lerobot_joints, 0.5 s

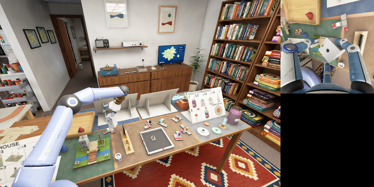R joints 19 57 -47 64 64 94 59, 547 -261 237, 22 46 -86, -49 -71 -51, 62, tips 0 -47 147, 32 17 152, -30 16 152. Torso joints 580. Base. Camera -205 -280 801, 84 -26 -47, -30 -95 -2
{"j1.pos": 18.7, "j2.pos": 56.7, "j3.pos": -47.4, "j4.pos": 64.3, "j5.pos": 64.0, "j6.pos": 94.1, "j7.pos": 58.9, "grip.pos": 44, "thumb_x.pos": 0.0, "thumb_y.pos": -46.8, "thumb_z.pos": 146.7, "index_x.pos": 31.6, "index_y.pos": 16.8, "index_z.pos": 152.4, "middle_x.pos": -30.4, "middle_y.pos": 16.4, "middle_z.pos": 152.1, "t1.pos": 580.2, "forward.pos": 0.0, "left.pos": 0.0, "turn_left.pos": 0.0}

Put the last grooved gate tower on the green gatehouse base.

{"j1.pos": 15.2, "j2.pos": 52.2, "j3.pos": -41.8, "j4.pos": 76.2, "j5.pos": 57.0, "j6.pos": 104.1, "j7.pos": 31.3, "grip.pos": 33, "thumb_x.pos": 0.0, "thumb_y.pos": -47.4, "thumb_z.pos": 146.7, "index_x.pos": 24.2, "index_y.pos": 15.0, "index_z.pos": 151.2, "middle_x.pos": -22.5, "middle_y.pos": 14.9, "middle_z.pos": 150.8, "t1.pos": 580.8, "forward.pos": 0.0, "left.pos": 0.0, "turn_left.pos": 0.0}
